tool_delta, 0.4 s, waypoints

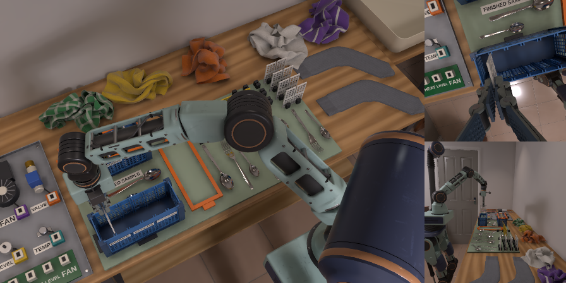R -255 1066 440, 0 100 0, 88 -1 47, 2. Base. Camera 2134, 2 86 51, 100 -2 0

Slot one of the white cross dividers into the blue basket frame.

R500499508501500500498 B500500500
